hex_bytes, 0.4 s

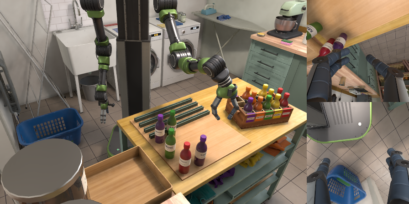R -372 1158 1500, -1 100 -9, -7 -9 -99, 126, tips 0 -75 146, 12 74 147, -12 74 147. L 327 639 840, -4 94 -33, 100 4 1, 37, tips 0 28 145, 12 -27 147, -12 -26 147. Base. Camera 1731, 1 56 83, 100 -1 0

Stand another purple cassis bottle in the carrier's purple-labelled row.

7FC8008018008008000008008008008008008008008008005DC4C998F81D7F5865B46800800800800800800800800800800800800
